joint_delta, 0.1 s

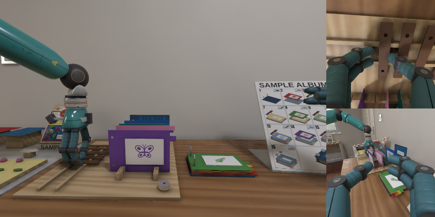R joints 87 23 -2 34 111 -97 7, 631 -16 214, -21 98 0, 98 21 0, 26, tips 0 -22 146, 12 21 146, -12 21 147. L joints 86 110 -86 104 -78 62 47, 401 519 33, 1 0 -100, 82 57 1, 25, tips 0 21 145, 12 -20 146, -12 -20 146. Torso joints 400. Base. Head 36 4. Camera 172 53 213, 81 58 -8, 58 -81 0

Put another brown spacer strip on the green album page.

R501500500499500500500501t500501500i500500500m500500500 L499500499500499496500501t500500500i500500500m500500500 B500500500
